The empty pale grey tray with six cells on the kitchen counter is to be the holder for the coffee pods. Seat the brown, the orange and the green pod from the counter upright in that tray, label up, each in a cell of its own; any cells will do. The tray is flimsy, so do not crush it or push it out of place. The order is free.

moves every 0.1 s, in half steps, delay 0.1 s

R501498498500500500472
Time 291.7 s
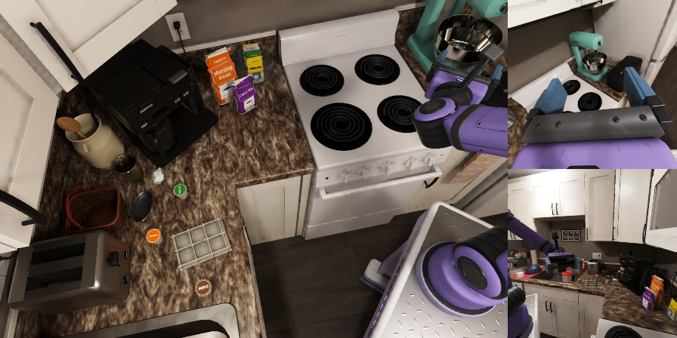C559 R606623385557508582582496443094e624564268

R492502498500498500500
R479510497498494499500
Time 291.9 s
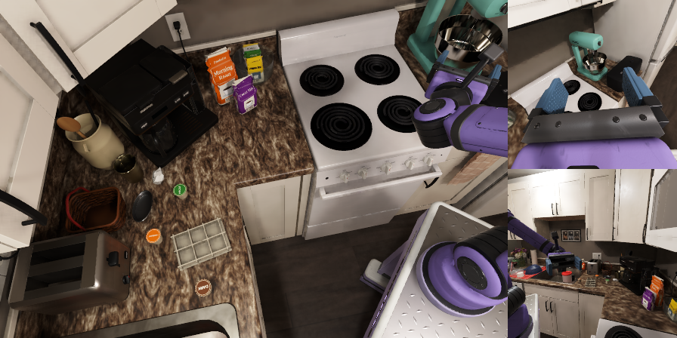C559 R606623385557508582582496443079e624564268

R455520497494488499500
R428530498490480498500
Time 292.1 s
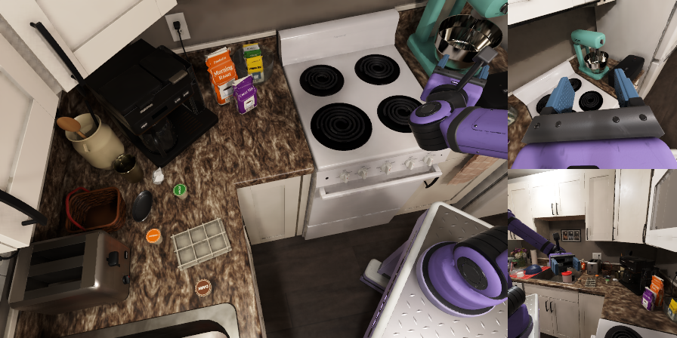C559 R602625385555508583584495446066e624563269

R409538497488476497500
R402542497486474496500
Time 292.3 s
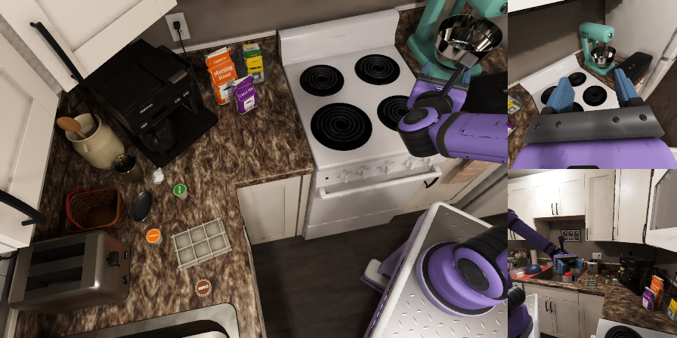C559 R593629384547511587588492453066e623563273

R398544497486472498500
R396546496486470498500
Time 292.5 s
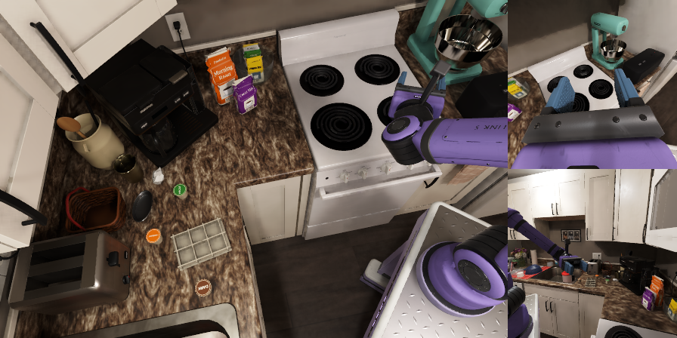C559 R582634384539515591592488463066e621562278

R394546495486470498500
R394544495486472496500
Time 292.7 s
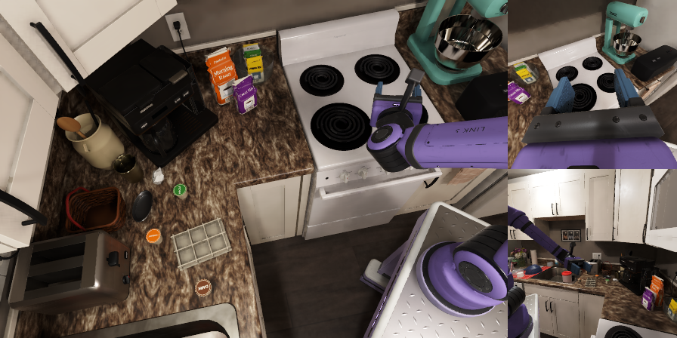C559 R570639384529520594595486474066e618561284

R396544496486472496500
R396546496486470498500
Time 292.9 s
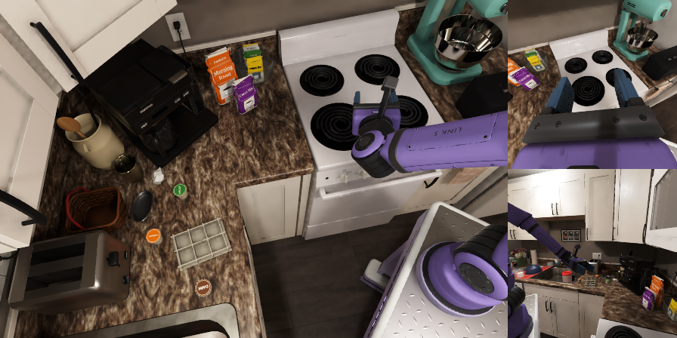C559 R558644383519525595597483485066e614561291

R395546493486470498500
R397544494486472496500
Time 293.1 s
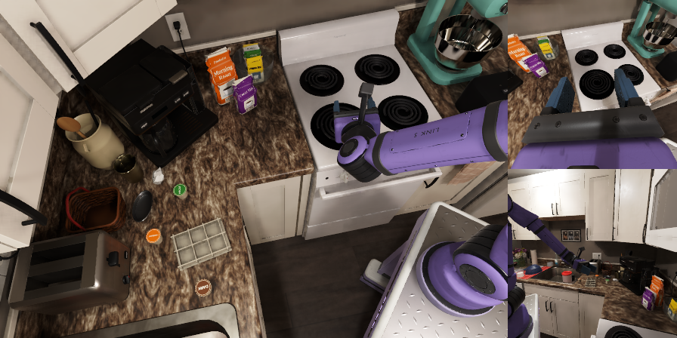C559 R547649382509530595598481497066e610561297

R397544494486472496500
R395544493486472498500
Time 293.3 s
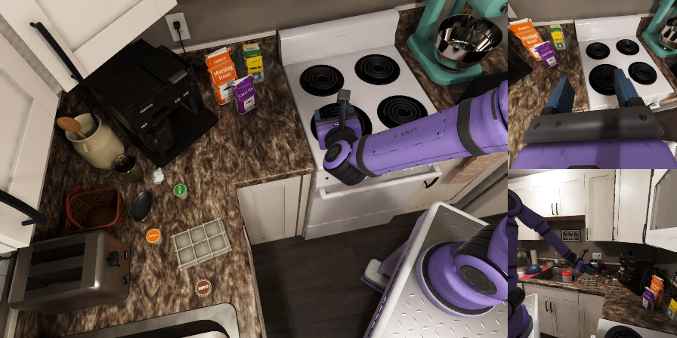C559 R535655382500535594598480508066e604562304

R398544492486472498500
R396544492486470498500
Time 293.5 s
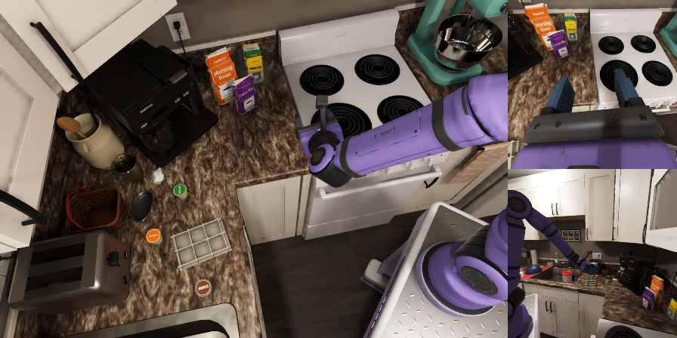C559 R523660381491540591596479519066e598564310

R395546493486470498500e451524563
R398544492486470496500
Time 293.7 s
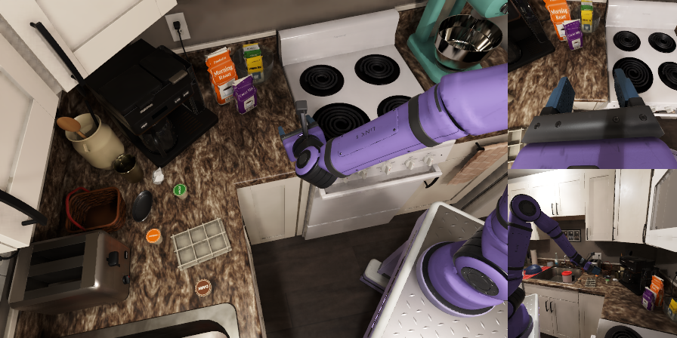C559 R512665380481545587593480530066e593566316

R398544492486470496500
R396544492486472498500
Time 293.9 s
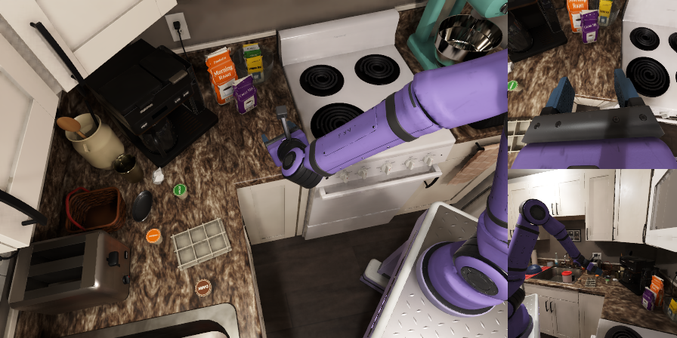C559 R500670379473550582589480541066e587569323

R396544492486472498500
R396544492486470498500
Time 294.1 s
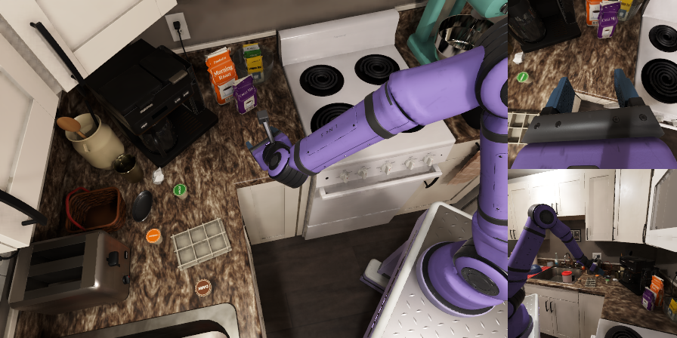C559 R489676378465555576584482551066e581573329

R398542492487470499500
R396544492487470499500e448550555
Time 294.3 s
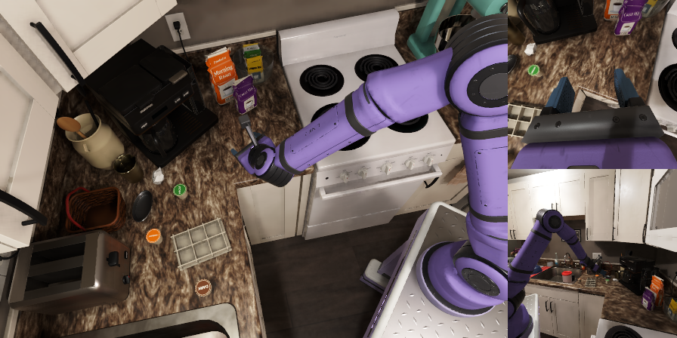C559 R477681377458559569578484561066e575577335

R397544490486470496500e448554555
R400544493486472496500
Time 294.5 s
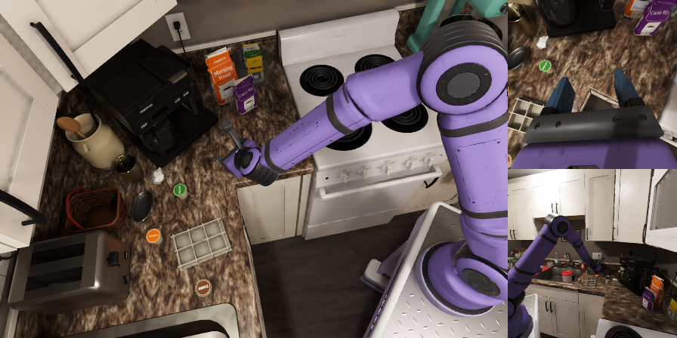C559 R466686376452563561570486570066e569583340

R398542492486472498500
R398542492486470498500
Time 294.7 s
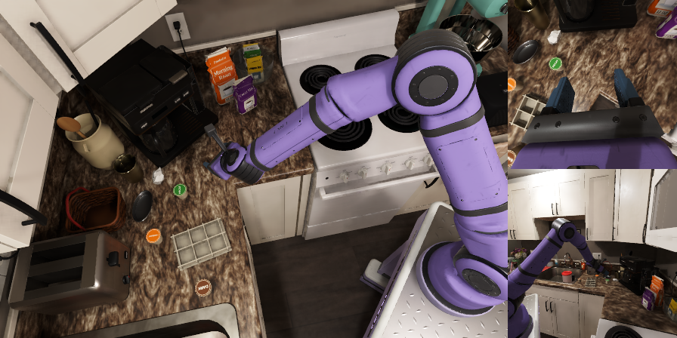C559 R454691375447567552562489577066e563589345

R400542491487470499500
R403544490487472499500e445574538
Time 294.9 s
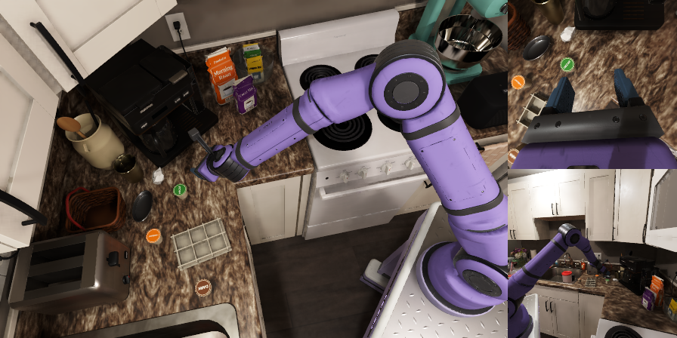C559 R443696374443570542553493584066e557595349

R409544491488474497500
R423542495490478498500
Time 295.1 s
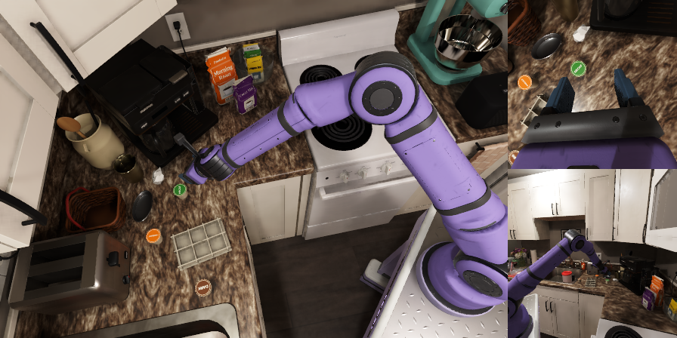C559 R432702372440573533545496589066e550603353

R438540496494486499500
R458536500
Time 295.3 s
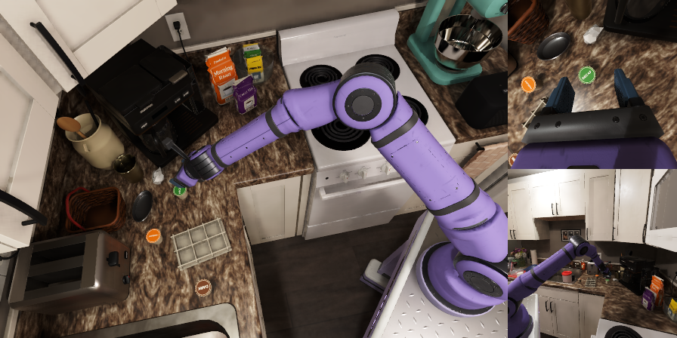C559 R424707372438574526538499592066e545612357

R471530500499498502500
R485524500
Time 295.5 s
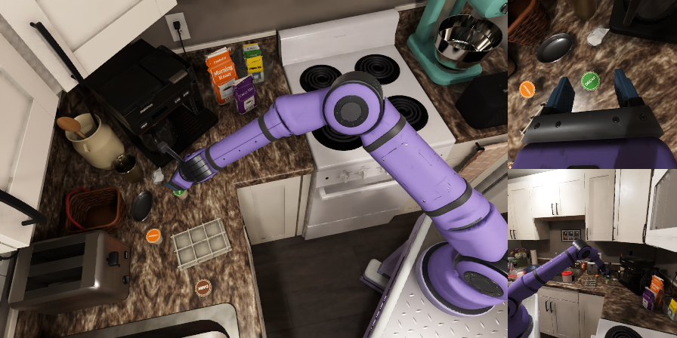C559 R420711371438574525537500593066e541617358

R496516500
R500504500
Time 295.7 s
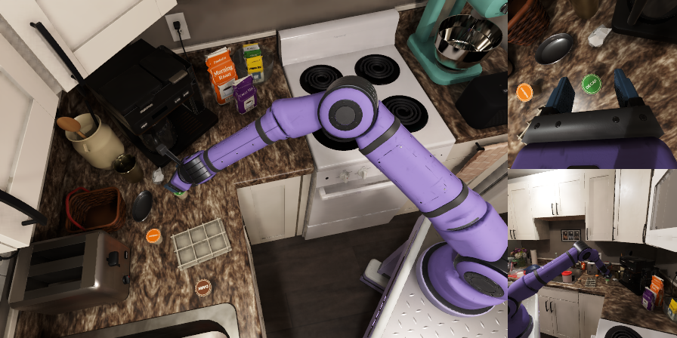C559 R419714371438574524537500593066e539620358

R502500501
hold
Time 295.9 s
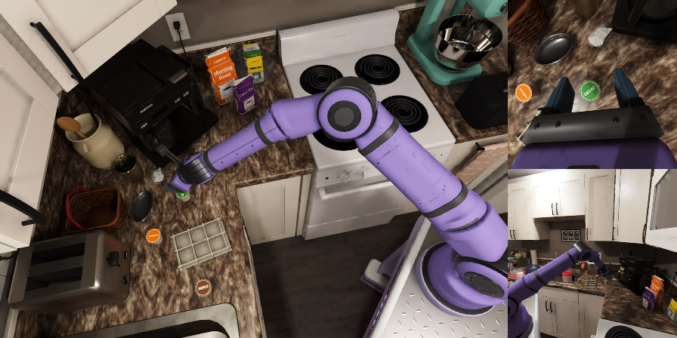C559 R418714372438574524537500593066e539621358

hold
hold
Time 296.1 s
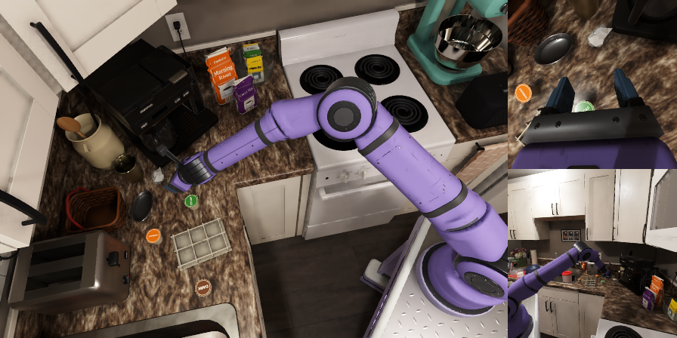C559 R418714372438574524537500593066e539621358

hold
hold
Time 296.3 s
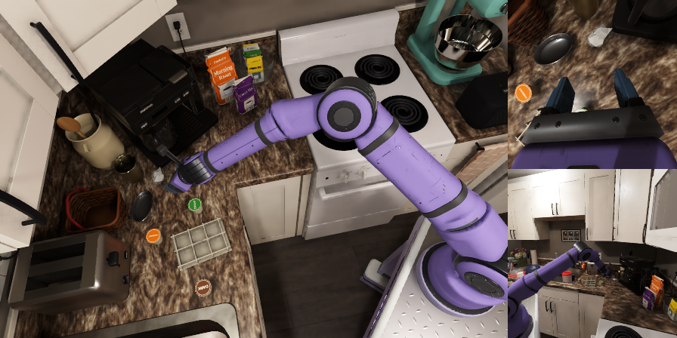C559 R418714372438574524537500593066e539621358

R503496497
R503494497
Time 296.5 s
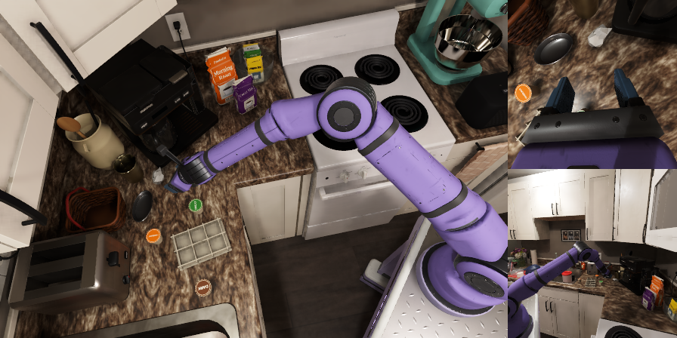C559 R418714372438574525537500593066e539621358

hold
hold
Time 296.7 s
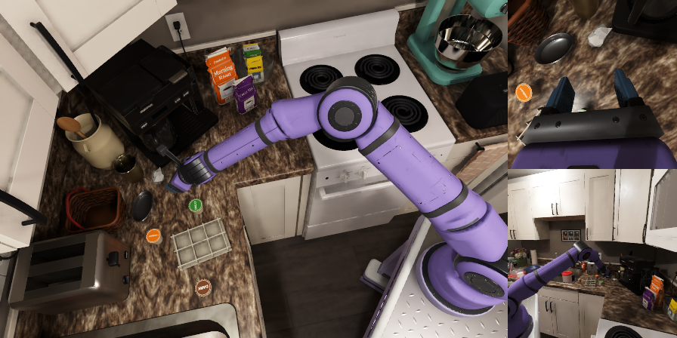C559 R419714371438574525537500593066e539620358

R503498497
R510502487
R520506476500498500500
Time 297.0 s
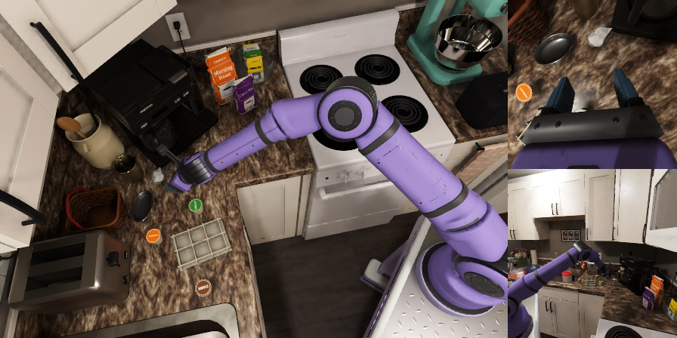C559 R419714371438574525537500593066e539620358

R531512457500496500500e507482490
R539516445501494498500
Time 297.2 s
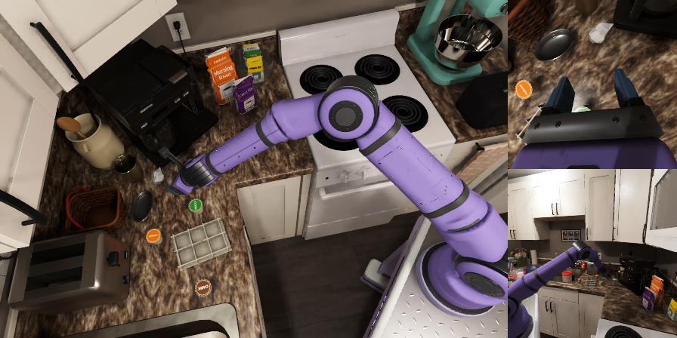C559 R421715369438574524536500593066e539619356

R538518447
R533512458498496499500
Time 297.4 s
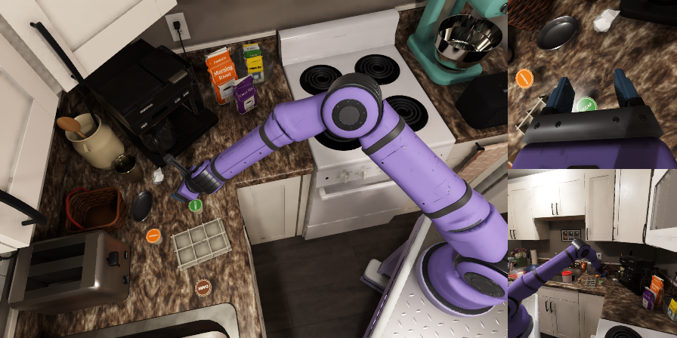C559 R425717363437575523534500594066e540616355

R526510468
R517506477500498500500
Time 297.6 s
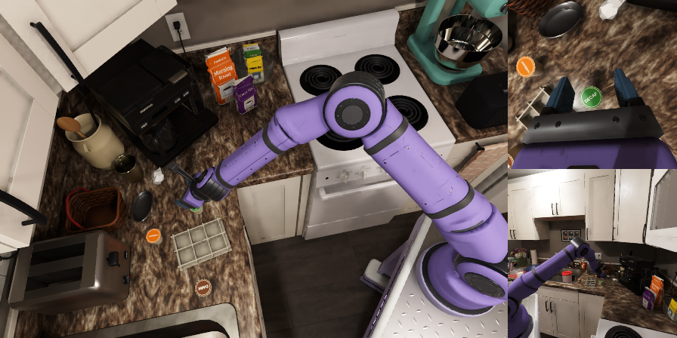C559 R429719358437575522533500594066e541614354

R509502486
R504500495
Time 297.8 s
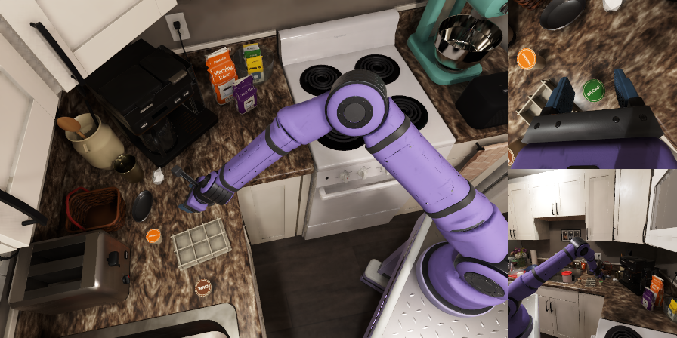C559 R430720356437575521532500595066e542614355

hold
R503498499
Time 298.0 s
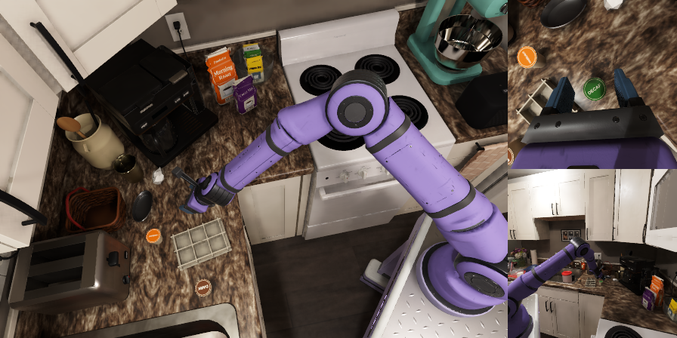C559 R431720355437575521532500595066e542614355

hold
hold
R501508498
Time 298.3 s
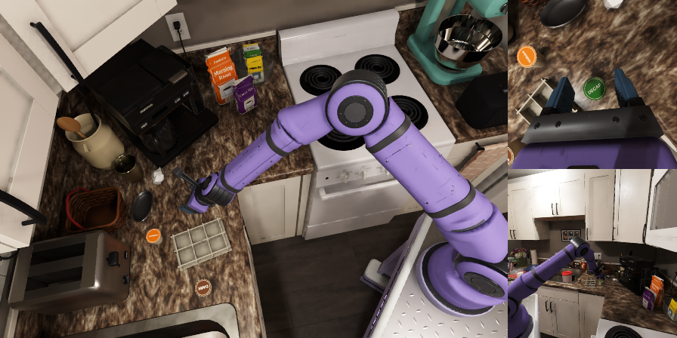C559 R431720355437575521532500595066e542614355

R501520498
R499530497
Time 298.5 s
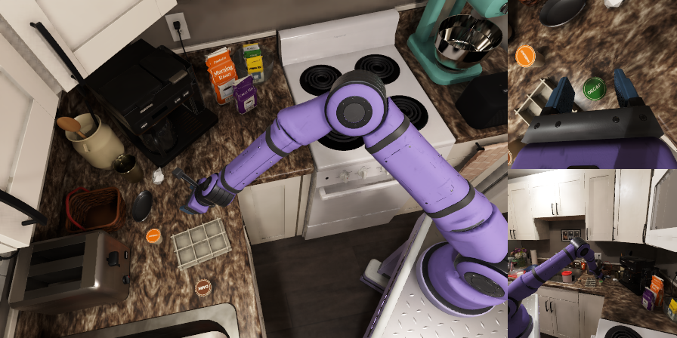C559 R431721355437575521532500595066e541614355

R501532498
R501524498
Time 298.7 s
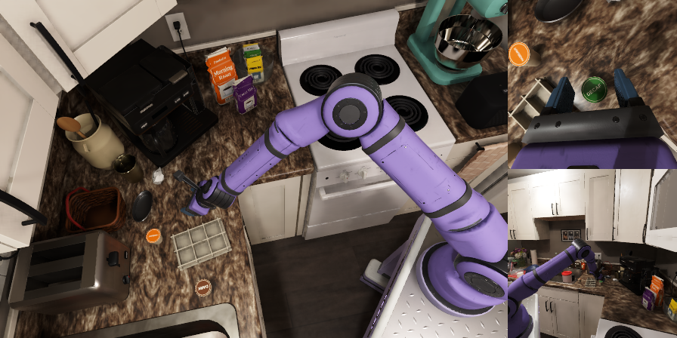C559 R431725355437575521532500595066e540617356

R501514498
R501504498
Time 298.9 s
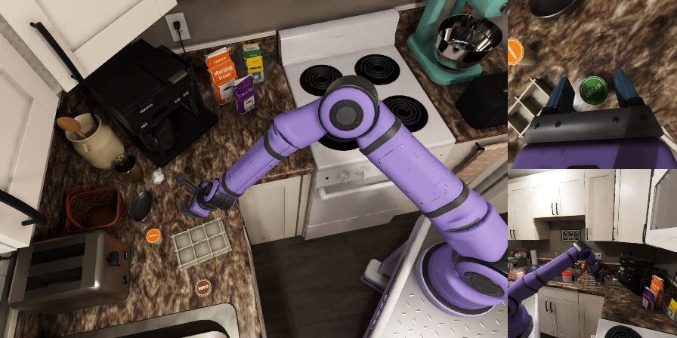C559 R431728355437575521532500595066e539620357

hold
hold
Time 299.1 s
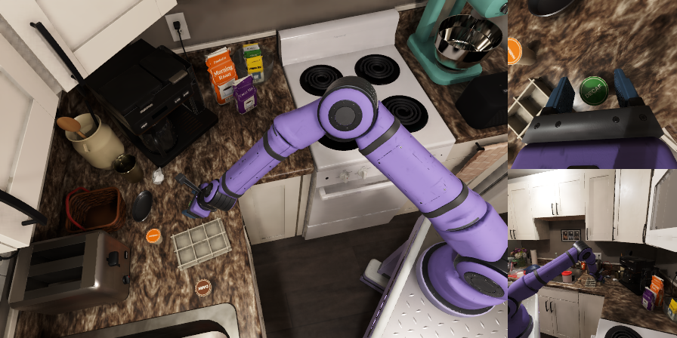C559 R431728355437575521532500595066e539620358

R503498499500500500476
hold
hold
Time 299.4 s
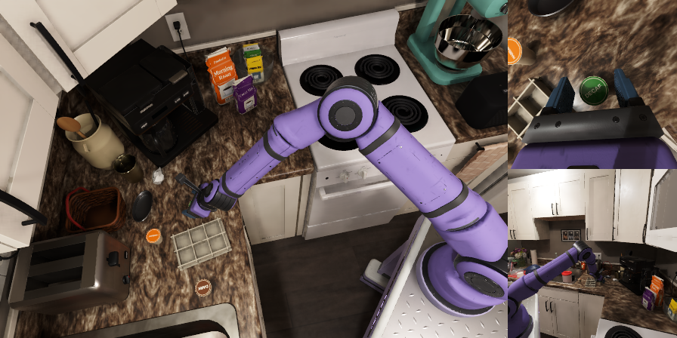C559 R431728355437575521532500595057e539620358

hold
hold
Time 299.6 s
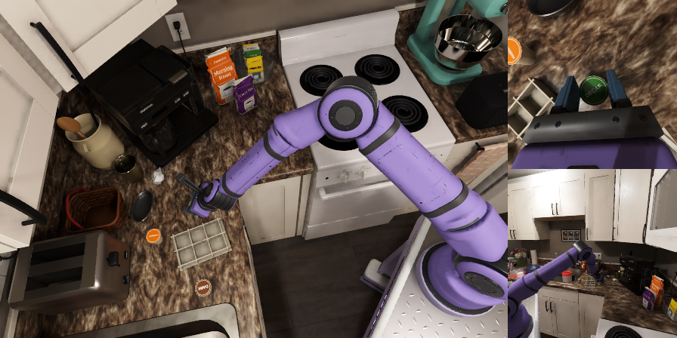C559 R431728355437575521532500595046e539620358

R501496498500500500495
hold
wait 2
